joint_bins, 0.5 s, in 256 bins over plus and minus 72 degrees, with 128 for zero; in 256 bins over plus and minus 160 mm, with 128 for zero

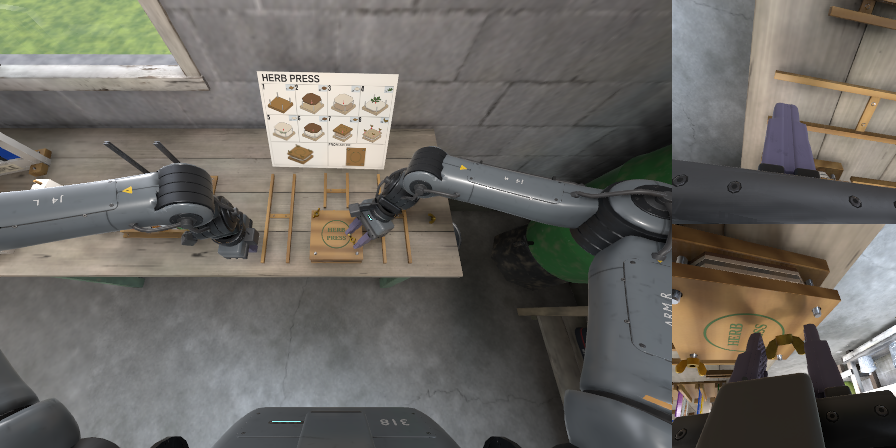R joints 85 34 -104 100 -56 19 -141, 420 -55 101, -26 46 -85, -88 -47 2, 37. L joints 103 48 -116 125 -72 -1 74, 380 229 132, 0 0 -100, 100 0 0, 0. Torso joints 481. Base. Head 0 69. Camera 216 0 728, 37 0 -93, 0 -100 0

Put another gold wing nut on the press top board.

111 119 138 119 146 146 128 74 128 128 128 128 128 128 128 0 128 128 128 128 128 128
